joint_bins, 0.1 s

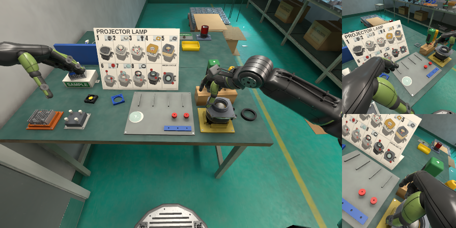R joints 65 50 -62 111 57 -67 55, 518 -138 144, -1 27 -96, 99 15 3, 51, tips 15 1 125, 15 91 125, 6 44 74, -10 40 66, -22 39 59. L joints 54 71 -26 100 111 -79 17, 441 293 287, -21 -54 -82, -93 36 1, 96, tips 15 12 123, 21 -106 124, 4 -106 125, -13 -107 122, -28 -104 102. Torso joints 398. Base. Head -1 51. Camera 100 0 553, 63 -1 -78, -2 -100 0

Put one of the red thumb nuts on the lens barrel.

129 125 127 127 127 126 127 136 128 128 128 128 128 128 128 128 128 128 128 128 128 128 128 128 128 128 128 128 128 128 255 128 128 128 128 128 128 128 128 128 128 128 128 128 128 128 128 128 128 128 128 128
